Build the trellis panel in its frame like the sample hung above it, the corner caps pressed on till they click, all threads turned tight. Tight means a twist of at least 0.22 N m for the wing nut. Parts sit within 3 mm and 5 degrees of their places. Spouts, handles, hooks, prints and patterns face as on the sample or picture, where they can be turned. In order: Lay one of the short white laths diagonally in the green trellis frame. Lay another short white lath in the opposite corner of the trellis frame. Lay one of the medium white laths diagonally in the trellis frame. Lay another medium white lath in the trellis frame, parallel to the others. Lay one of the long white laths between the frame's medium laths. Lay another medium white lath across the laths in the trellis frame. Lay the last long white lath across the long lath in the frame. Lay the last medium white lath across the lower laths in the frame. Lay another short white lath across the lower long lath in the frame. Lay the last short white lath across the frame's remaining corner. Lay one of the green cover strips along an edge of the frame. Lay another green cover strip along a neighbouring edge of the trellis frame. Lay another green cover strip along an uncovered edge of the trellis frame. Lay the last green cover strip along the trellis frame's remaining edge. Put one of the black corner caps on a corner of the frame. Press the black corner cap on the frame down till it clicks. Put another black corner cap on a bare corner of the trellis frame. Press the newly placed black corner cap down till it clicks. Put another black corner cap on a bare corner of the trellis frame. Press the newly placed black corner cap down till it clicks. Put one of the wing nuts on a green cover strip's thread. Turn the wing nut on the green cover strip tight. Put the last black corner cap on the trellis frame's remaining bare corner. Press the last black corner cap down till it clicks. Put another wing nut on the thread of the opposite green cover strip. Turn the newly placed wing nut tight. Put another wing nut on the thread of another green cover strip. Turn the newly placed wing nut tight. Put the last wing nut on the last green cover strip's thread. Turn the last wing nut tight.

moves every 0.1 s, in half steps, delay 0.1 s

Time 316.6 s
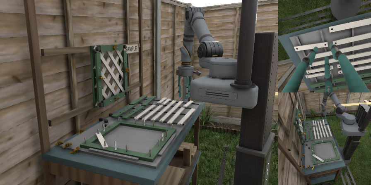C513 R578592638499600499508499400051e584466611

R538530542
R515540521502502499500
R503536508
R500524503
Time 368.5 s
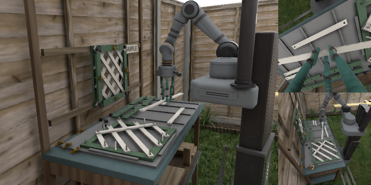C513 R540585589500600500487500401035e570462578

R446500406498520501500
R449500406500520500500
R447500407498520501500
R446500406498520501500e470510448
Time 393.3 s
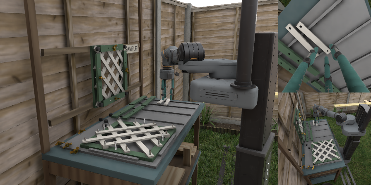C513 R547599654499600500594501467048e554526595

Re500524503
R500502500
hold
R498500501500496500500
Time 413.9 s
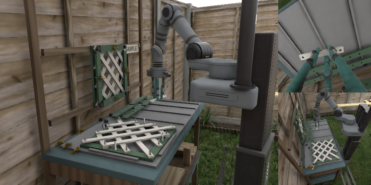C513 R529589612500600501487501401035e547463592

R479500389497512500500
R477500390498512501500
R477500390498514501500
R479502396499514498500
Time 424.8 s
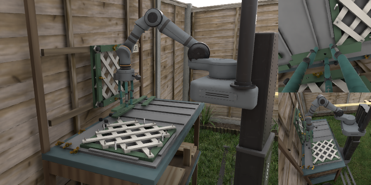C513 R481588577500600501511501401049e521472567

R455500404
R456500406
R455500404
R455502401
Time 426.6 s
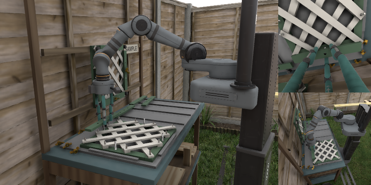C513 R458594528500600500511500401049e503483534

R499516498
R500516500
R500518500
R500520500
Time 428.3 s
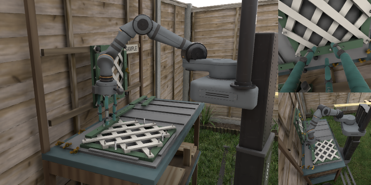C513 R461595535496600501511502401062e505482538

R534498594504500509500
R535498593504500509500
R537498595504500509500
R535498596504500509500
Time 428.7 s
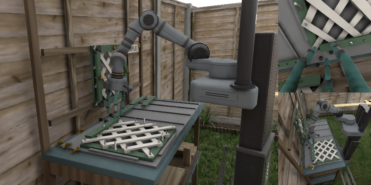C513 R468595556489599505511506401062e513476551

R535498596506500508500
R534498594506502508500
R535498593504502509500
R537498595504500509500
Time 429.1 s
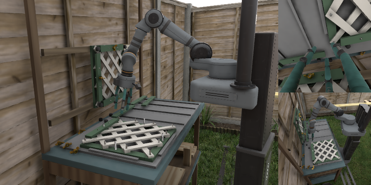C513 R476594577482598508510510401062e521473564

R536496597504500509500
R532498595504500509500
R527502589504500509500
R517508581505500506500
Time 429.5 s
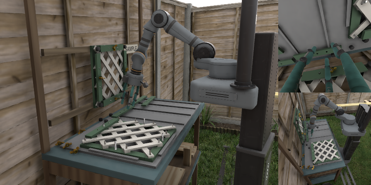C513 R484594600474596511509514401062e533473580

R497520557504500505500
R476530532
R473528514
R481520509
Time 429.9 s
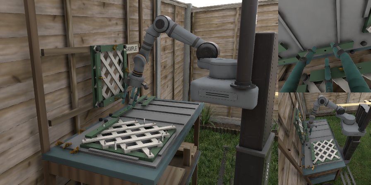C513 R482599609472595513509516402062e534479585

R492510503
hold
R500502500
hold
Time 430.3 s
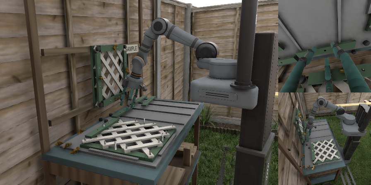C513 R480601610471595513509516402062e531482586

hold
hold
R498506501
R495514504
R492524503
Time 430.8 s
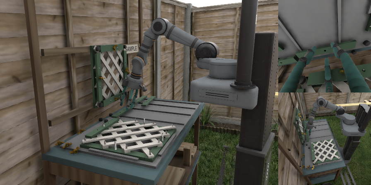C513 R480601610472595513508516402062e531482586

R491528504
R492526503
R494518502
R496508501
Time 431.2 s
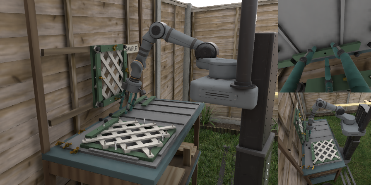C513 R479607611472595513508516402062e529487587

hold
R500500500
R500500500500500500460
R500500500500500500460
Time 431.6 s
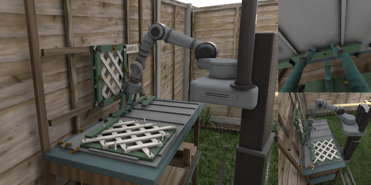C513 R478608611472595513508516402062e528488588

R500500500500500500460
R500500500500500500460
R500500500500500500460
R500500500500500500490
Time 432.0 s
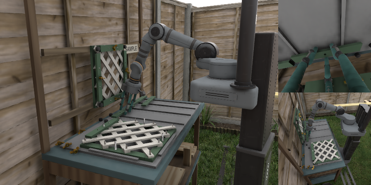C513 R478608611472595513508516402052e528488588

R500500500500500500490
R500500500500500500490
hold
hold
R506488498
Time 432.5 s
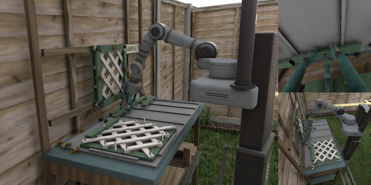C513 R478608611471595513508516402051e528488588

R512474496
R522454489
R528438484
R532428479497502500500
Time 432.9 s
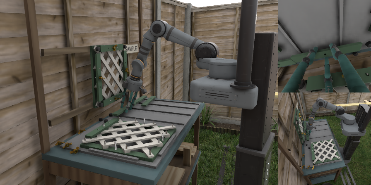C513 R480602609471595513509516402051e531483586

R531430468495506496500
R519448441490512493500
R505472415486520491500
R493490399486526488500
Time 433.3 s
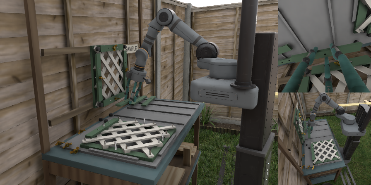C513 R487588602473596511504512401051e538469580

R491498393486528488500e468490442
R490500394488526487500e468498442
R492500394491526487500
R490500394493526487500
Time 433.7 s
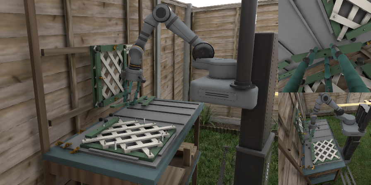C513 R485587579484599505485503401051e531466568

R487500393496526488500
R490500394497526490500
R491500395501526492500
R491500395503526493500
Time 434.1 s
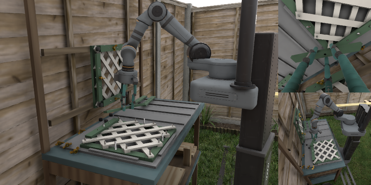C513 R483587555494600504465502406051e523466552

R489500397504528495500
R489502397505528496500
R489502397506526498500
R488500395507528500500
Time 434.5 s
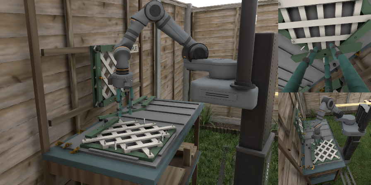C513 R481587533500600508446507416051e517467535

R488500395507530503500
R488500398507532507500
R489500399506532508500
R491500405506532508500
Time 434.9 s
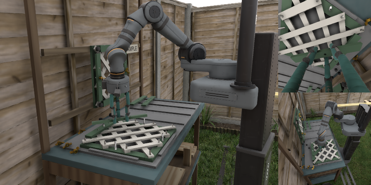C513 R478587510501599514429511431051e514471516

R490500415507534507500
R493500429508534504500
R493500443507534503500
R495500452507534500500
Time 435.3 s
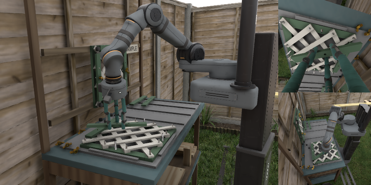C513 R476587491501598520413511452051e512475501

R495500456509534499500
R495502456509534499500
R497506458509532499500
R498520470507524500500
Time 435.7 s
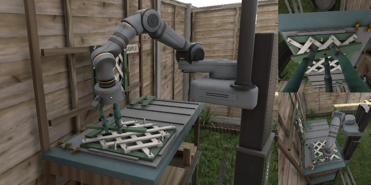C513 R475587479509596526403515481051e507484488

R499536481506516501500
R500536493
R499526498
R500512500
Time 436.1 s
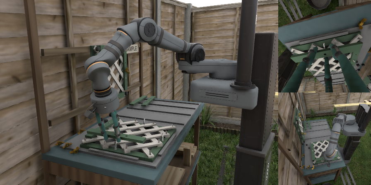C513 R475593476512595528402515492051e505490484

R500504500500500500500
hold
hold
hold
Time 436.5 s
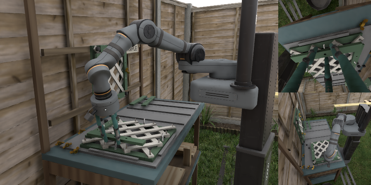C513 R475595476512595528402515491051e505491484

R500506497
R500512497500502497500
R499514498
R499514498
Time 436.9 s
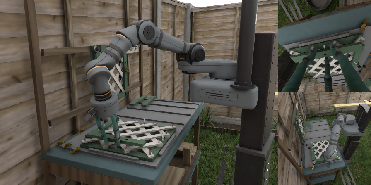C513 R475596475513595528402516492051e504492483

R500518500
R500522500
R500520500
R500516500500500500511
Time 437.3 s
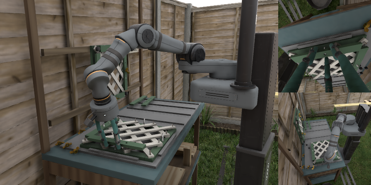C513 R475600475514595528402517492051e503496482

R500510500
hold
hold
hold
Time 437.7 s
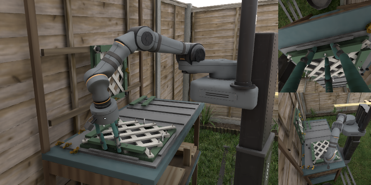C513 R475603475514595528402517492062e503497482

hold
R498488497
R495474494
R496460498500498500500
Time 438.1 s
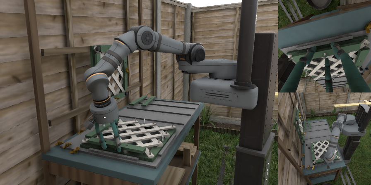C513 R474601475514595528402517492062e503497482

R501456509499494498500
R509470546496486498500
R518488583494480495500
R522498602493478493500
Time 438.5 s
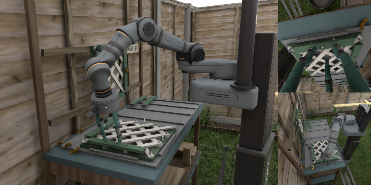C513 R475594481512595527403517484062e505489486

R523500607492476496500
R524502604492476496500e515466585
R524500601494476495500e516476583
R524500604494476495500e513476579
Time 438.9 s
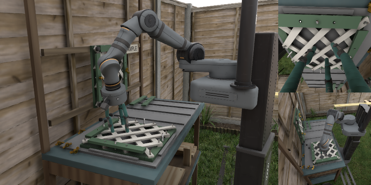C513 R480594504511597524408519466062e507480504

R524502604494476495500
R522502602494476495500
R522500602494476495500
R524500604495476496500
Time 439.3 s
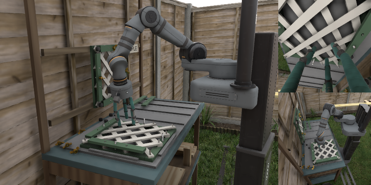C513 R486594527510597520417519448062e511475522

R524500604493476497500
R524500604493476497500
R522500602495476496500
R522502602495476496500
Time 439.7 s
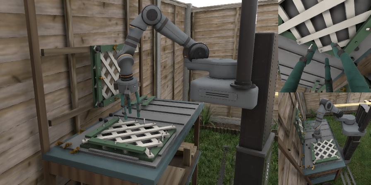C513 R491594550508598517429517432062e515471540

R524502604494476499500
R524500604494474499500
R524500604496474498500
R524502604496476498500
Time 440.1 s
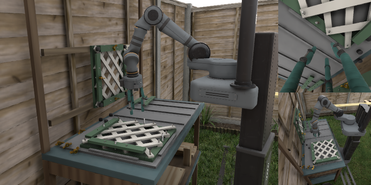C513 R496594573506599513444515419062e520470557

R522502602494476499500
R522500602494474499500
R524500604496474498503
R524500604497474500500
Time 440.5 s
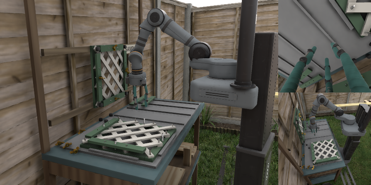C513 R501595596505599510460511409062e526471574

R522500602496474501500
R524500604496474501500
R522502605496474501500
R524502604496474501500
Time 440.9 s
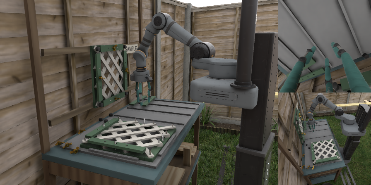C513 R506595618503600507479507403065e533475590

R524500604496474501500
R524500604496474501500
R522502602498474501500
R522502602498474501500
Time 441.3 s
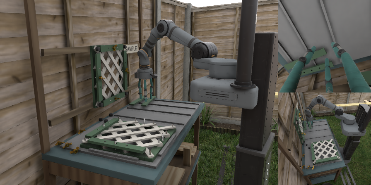C513 R512595641502600503498503400065e540483604

R521502604497474502500
R519504597497476502500
R516510580500480503500
R507518547501488502500
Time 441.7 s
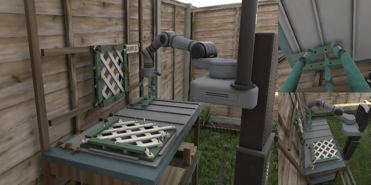C513 R517596663501600499516499401065e545499616

R499522516
R495514504
R497504502
hold
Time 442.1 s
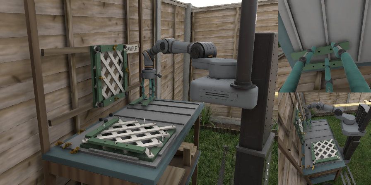C513 R517600666500600500519500402065e546509618

hold
R498508501
R498516501
R500524503
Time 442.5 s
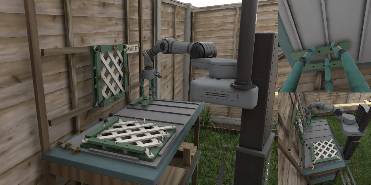C513 R517601666500600500519500402065e546509618

R500530503
R500528500
R498518501
R498508501
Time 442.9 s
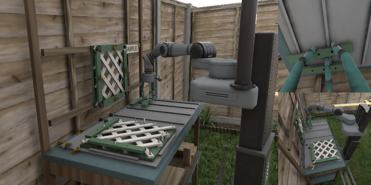C513 R517607667500600500519500402065e546514618

hold
hold
R502502499500500500460
R500502500500500500460
R500500500500500500460
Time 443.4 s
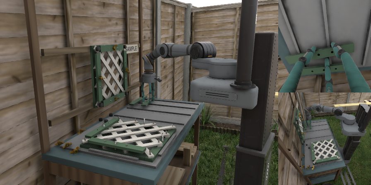C513 R517607667500600500519500402065e546516618

R500498500500500500460
R500500500500500500460
R500500500500500500490
R500500500500500500490
